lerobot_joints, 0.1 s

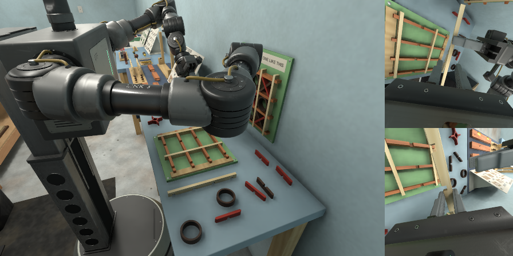R joints 87 22 -81 90 -62 25 146, 523 12 206, -24 66 -71, -24 67 70, 19. L joints 109 37 -105 134 -37 -12 25, 456 45 247, 24 -67 -71, 25 -66 71, 30. Torso joints 718. Base. Camera 335 -702 563, 11 83 -55, 99 -16 -3
{"right_j1.pos": 87.2, "right_j2.pos": 21.6, "right_j3.pos": -80.9, "right_j4.pos": 90.3, "right_j5.pos": -62.3, "right_j6.pos": 25.1, "right_j7.pos": 145.8, "right_grip.pos": 17, "left_j1.pos": 109.2, "left_j2.pos": 37.0, "left_j3.pos": -104.7, "left_j4.pos": 134.1, "left_j5.pos": -36.8, "left_j6.pos": -11.9, "left_j7.pos": 25.1, "left_grip.pos": 27, "t1.pos": 717.9, "forward.pos": 0.0, "left.pos": 0.0, "turn_left.pos": 0.0}

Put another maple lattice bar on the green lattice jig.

{"right_j1.pos": 87.1, "right_j2.pos": 21.6, "right_j3.pos": -80.9, "right_j4.pos": 90.1, "right_j5.pos": -62.2, "right_j6.pos": 25.2, "right_j7.pos": 145.7, "right_grip.pos": 8, "left_j1.pos": 106.2, "left_j2.pos": 34.5, "left_j3.pos": -105.0, "left_j4.pos": 132.5, "left_j5.pos": -35.9, "left_j6.pos": -14.7, "left_j7.pos": 23.6, "left_grip.pos": 27, "t1.pos": 717.9, "forward.pos": 0.1, "left.pos": 0.0, "turn_left.pos": 0.0}
